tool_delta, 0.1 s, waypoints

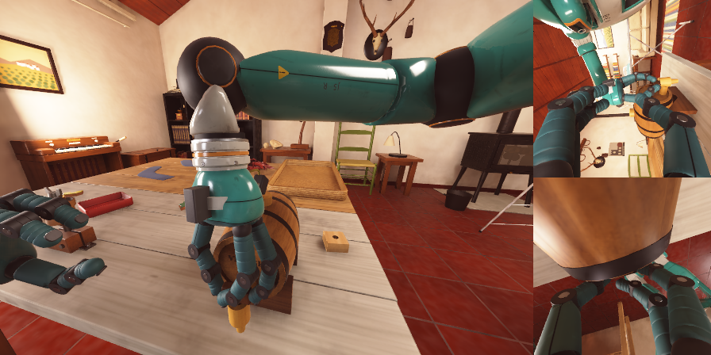R -42 192 164, 4 99 -16, 88 -11 -46, 18, tips 0 -23 145, 12 26 147, -12 -2 143. L -190 119 146, 99 -7 -10, 8 98 16, 36, tips 0 27 146, 12 -26 146, -12 -26 147. Base. Camera 298, 0 30 95, 100 0 0

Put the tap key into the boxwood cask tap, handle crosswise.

R500500501500500500485t500501499i500498500m500500500 L500499501501500501501t500500500i500500500m500500500 B499500500
